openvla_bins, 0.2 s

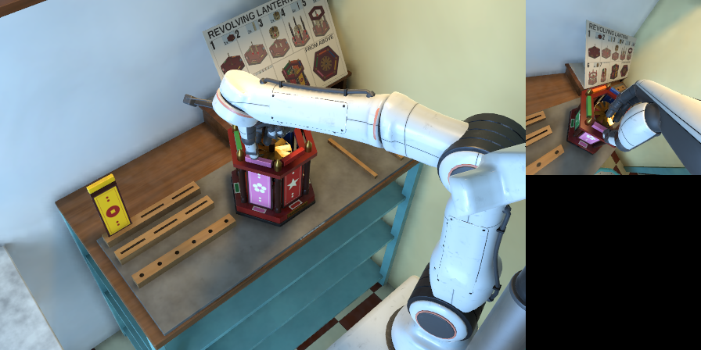R -10 -70 1200, 0 64 77, 36 -71 60, 28, tips 21 42 177, 34 91 178, 9 91 178, -14 57 93, -31 55 85. Base. Camera 1129, -2 -66 -75

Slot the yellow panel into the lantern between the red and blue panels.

112 125 121 127 120 119 52 128 128 128 128 128 128 128 128 128 128 128 128 128 128 128 128 128 128
